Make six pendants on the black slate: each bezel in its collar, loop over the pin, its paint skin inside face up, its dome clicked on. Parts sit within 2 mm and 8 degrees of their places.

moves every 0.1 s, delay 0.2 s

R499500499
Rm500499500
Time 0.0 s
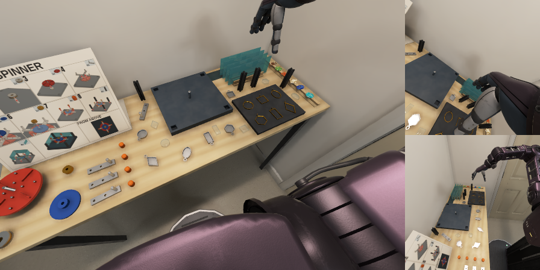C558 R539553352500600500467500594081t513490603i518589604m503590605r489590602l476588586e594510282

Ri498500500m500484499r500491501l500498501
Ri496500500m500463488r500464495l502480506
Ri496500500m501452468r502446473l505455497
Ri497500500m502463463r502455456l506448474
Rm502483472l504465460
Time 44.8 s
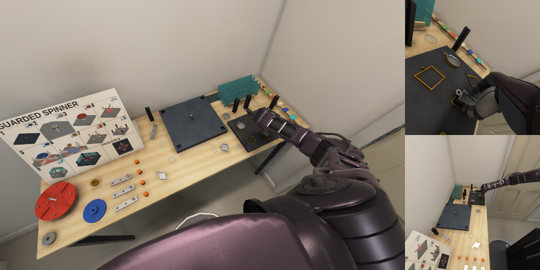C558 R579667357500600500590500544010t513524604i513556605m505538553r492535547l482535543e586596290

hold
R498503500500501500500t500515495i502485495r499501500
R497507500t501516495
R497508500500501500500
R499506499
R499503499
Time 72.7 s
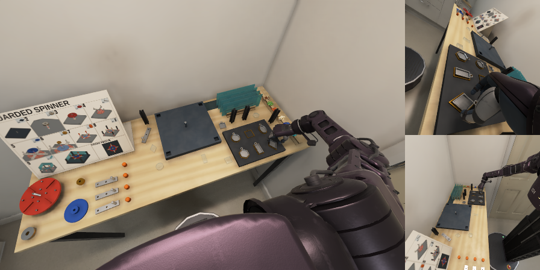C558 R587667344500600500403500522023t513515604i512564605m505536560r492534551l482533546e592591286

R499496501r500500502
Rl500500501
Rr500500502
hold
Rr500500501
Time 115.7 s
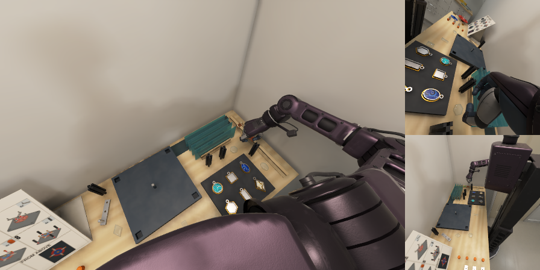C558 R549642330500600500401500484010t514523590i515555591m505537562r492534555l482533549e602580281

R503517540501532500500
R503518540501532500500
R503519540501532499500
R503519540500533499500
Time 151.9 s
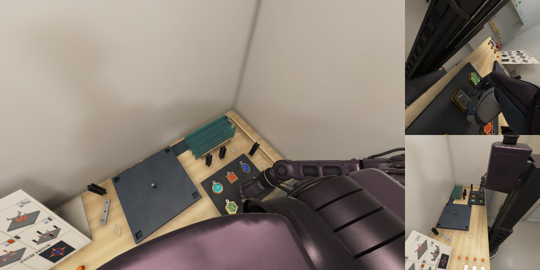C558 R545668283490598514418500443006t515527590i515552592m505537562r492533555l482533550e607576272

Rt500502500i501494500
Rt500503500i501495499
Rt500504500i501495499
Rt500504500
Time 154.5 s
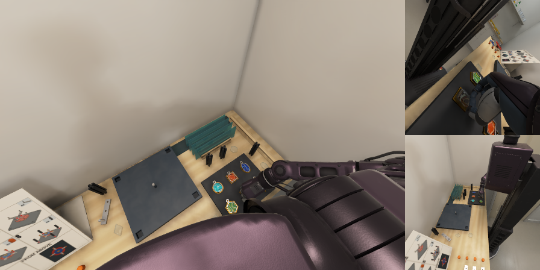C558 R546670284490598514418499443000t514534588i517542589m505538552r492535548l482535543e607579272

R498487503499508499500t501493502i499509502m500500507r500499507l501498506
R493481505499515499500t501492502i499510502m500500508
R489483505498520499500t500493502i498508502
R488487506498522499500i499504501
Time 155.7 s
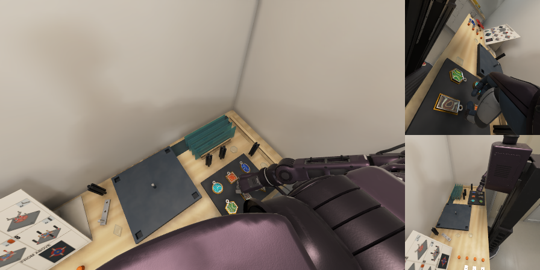C558 R542662286497599512403500477005t514527591i515552592m505537562r492534555l482533550e608571273

B490528474
R496498496500500500500 B486541461
B482551453
B481556449
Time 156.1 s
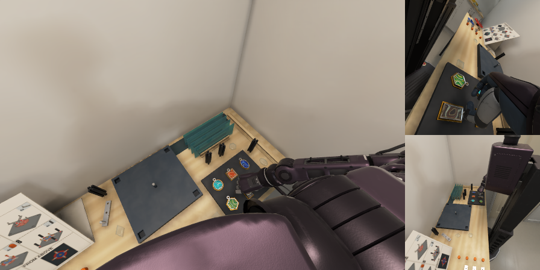C558 R540662285497599511403500477005t514527591i515552592m505537562r492534555l482533550e607571274

R498500499 B481557448
B483552452
B486542460
B490529472
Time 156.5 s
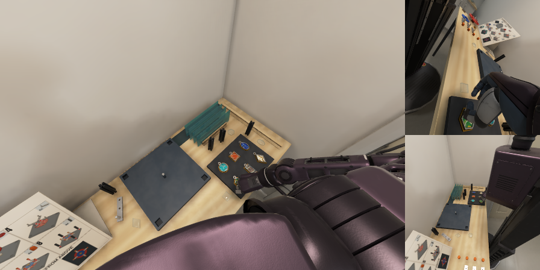C558 R541661287497599512403500477005t514527591i515552592m505537562r492534555l482533550e610571278

B495514486
hold
hold
hold
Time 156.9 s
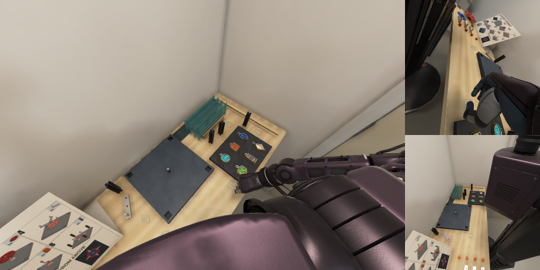C558 R542661287497599512403500477005t514527591i515552592m505537562r492534555l482533550e610571275

hold
hold
hold
hold
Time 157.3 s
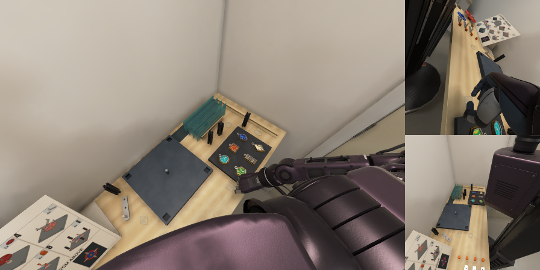C558 R541662286497599512403500477005t514527591i515552592m505537562r492534555l482533550e608571273

hold
R496503503499507500500t500492500i499508500
R493506506498515500500t499490501i498510500
R490509509497524499500
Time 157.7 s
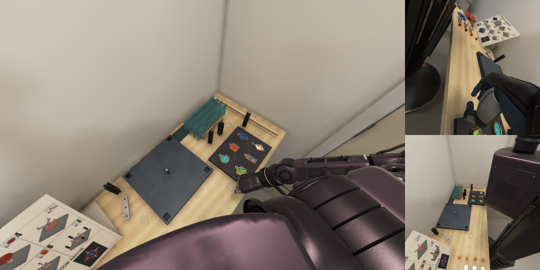C558 R541662286497599512403500477005t514527591i515552592m505537562r492534555l482533550e608571273

R489511511496530499500t499496500i499504500
R488512512495533500500
R489512513496534501500e489541451
R490512513496532501500e483543448
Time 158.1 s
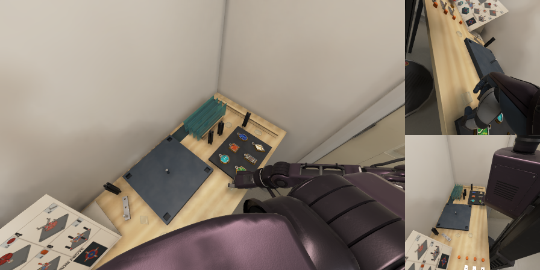C558 R538665289500600508400500505019t514517592i514562592m505537562r492534555l482533550e608578267

R491511512497530501500e478540452
R492509509498523501500e479530464
R494506506498516501500e484520476
R497503503499508500500
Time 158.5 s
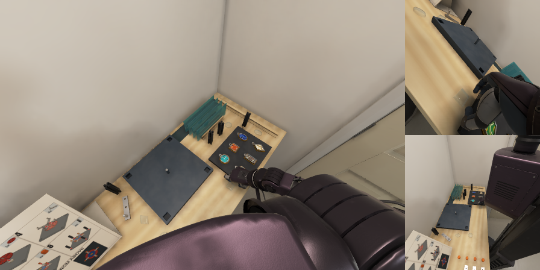C558 R534670295501600501414500551019t513517591i514562592m505537562r492534555l482533550e602594249

R498501502500503500500
hold
hold
hold
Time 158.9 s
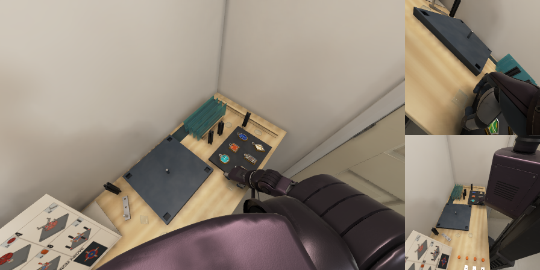C558 R534671296500600500420500560019t513517591i514562592m505537562r492534555l482533550e597600242

hold
hold
hold
R498500501
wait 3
R496506496
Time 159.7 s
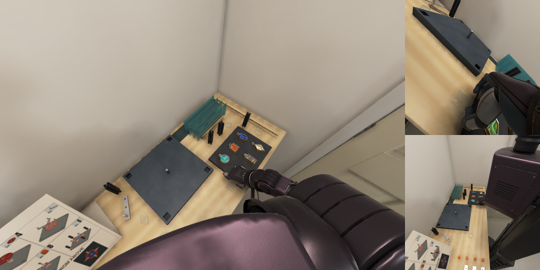C558 R533671296500600500420500560019t513517591i514562592m505537562r492534555l482533550e597600242

R493512493
R493516493
R495514496
R497509498
hold
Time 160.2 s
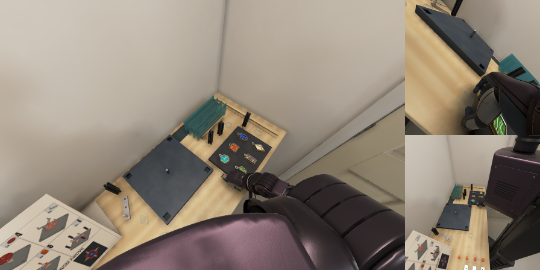C558 R532675294500600500420500560019t513517591i514562592m505537562r492534555l482533550e595603241

hold
Rt501505500i501495500
hold
Ri501495500
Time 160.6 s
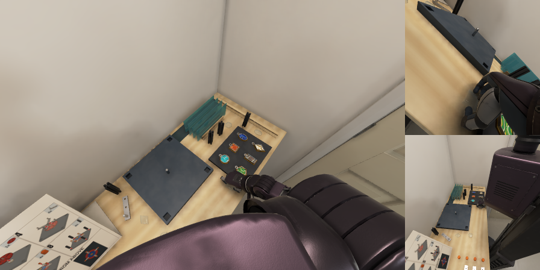C558 R531678294500600500420500560019t513517591i514562592m505537562r492534555l482533550e594604240

Rt500500499i500498499
Rt500503498i500495498m500500499r500500499l500500499
Rt500507497i501492496m500500497r500500497l500500498
Rt501508497
Rt501509497i502491497m500500497l501500498
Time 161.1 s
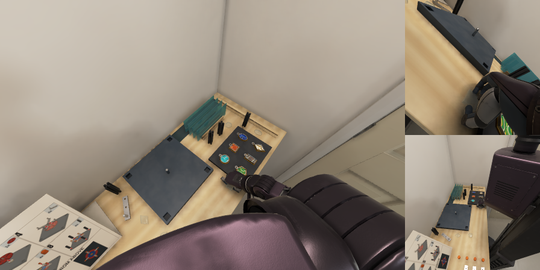C558 R531678293500600500420500560016t514519591i514558592m505537562r492534555l482533550e594604240

Rm500500497r500500498l501500498
Rr500500498
Rm500500497r500500498l500500498
hold
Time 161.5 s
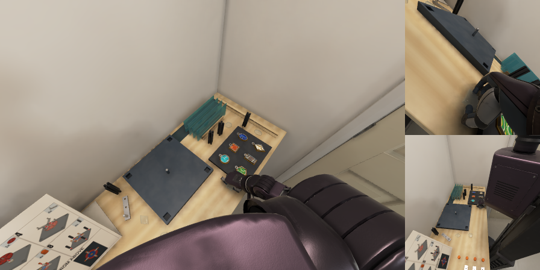C558 R531678293500600500420500560015t514520590i515558592m505537559r492534552l483533547e594604240

Rm500500498r500500498l500500498
Rm500500498r500500498
R500500501
hold
Rm500501498r499501499l500501499
hold
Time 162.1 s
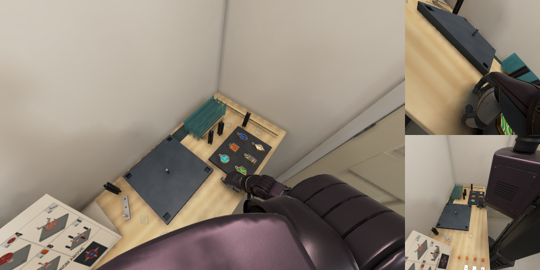C558 R531678294500600500420500560014t514520590i515558592m505537554r492534549l482533544e594604240

hold
R499488502
R500476506r500501499l500501499
R503470520500501500500
R505471536500502500500
